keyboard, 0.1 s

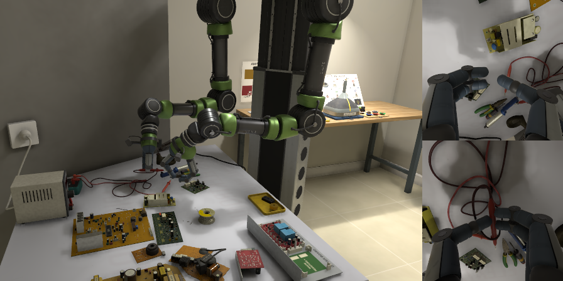R -228 500 1115, -8 100 -2, -21 0 98, 3, tips 0 -9 127, 12 10 130, -12 10 130. L -105 480 1013, -17 99 3, -96 -17 21, 14, tips 0 16 129, 12 -15 131, -12 -15 131. Base. Camera 543, 1 31 95, 100 -2 0

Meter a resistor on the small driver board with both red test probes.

R> a1 r3 w3 k3 q1 x3 L> a3 f2 w3
